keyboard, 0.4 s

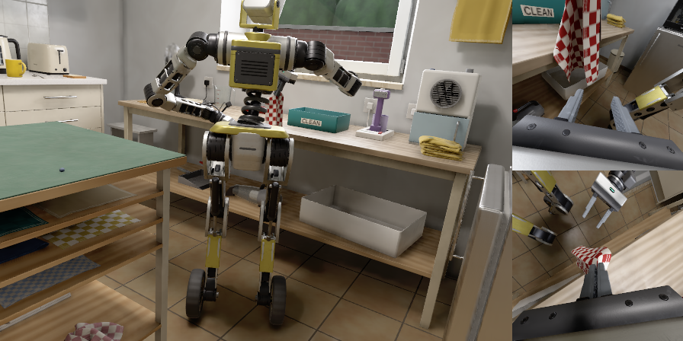R 111 148 1858, -32 94 13, -62 -31 71, 2. L -25 344 1826, 92 38 -9, -10 0 -100, 51. Base. Camera 1121, 2 28 96, 100 -8 0

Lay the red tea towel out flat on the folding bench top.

R> a1 r7 s2 i3 q7 l1 L> d2 f5 w1 e2 l1
